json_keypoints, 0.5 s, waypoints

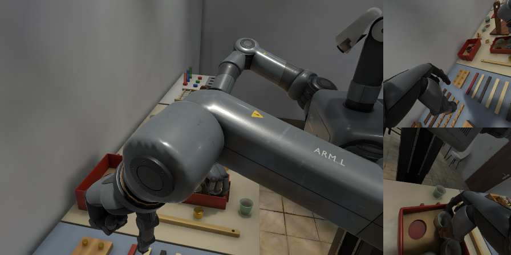R 382 -11 46, 1 0 -100, -71 70 -1, 21, tips 16 20 124, 26 72 125, 6 45 63, -14 43 56. L 480 420 305, 0 -1 -100, -88 48 0, 28, tips 17 -15 124, 26 -77 125, 6 -44 75, -13 -40 66. Base. Camera 346 695 636, 15 -88 -46, -98 -18 4
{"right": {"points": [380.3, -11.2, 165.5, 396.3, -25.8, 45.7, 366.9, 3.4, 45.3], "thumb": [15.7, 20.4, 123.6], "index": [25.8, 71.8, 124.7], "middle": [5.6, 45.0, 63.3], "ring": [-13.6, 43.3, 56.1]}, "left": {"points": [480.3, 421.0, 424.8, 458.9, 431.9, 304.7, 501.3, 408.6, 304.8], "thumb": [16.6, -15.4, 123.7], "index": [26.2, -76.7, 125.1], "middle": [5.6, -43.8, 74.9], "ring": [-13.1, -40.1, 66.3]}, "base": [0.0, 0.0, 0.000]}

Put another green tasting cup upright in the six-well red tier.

{"right": {"points": [379.1, -11.3, 161.7, 390.9, -20.7, 41.9, 372.0, -1.9, 41.5], "thumb": [18.6, 30.2, 121.7], "index": [25.0, 62.8, 123.0], "middle": [5.6, 45.0, 63.2], "ring": [-13.5, 43.4, 56.1]}, "left": {"points": [480.2, 420.9, 424.8, 458.9, 431.8, 304.7, 501.1, 408.6, 304.8], "thumb": [16.7, -15.5, 123.8], "index": [25.9, -76.0, 125.0], "middle": [5.6, -43.8, 75.0], "ring": [-13.3, -40.1, 66.4]}}
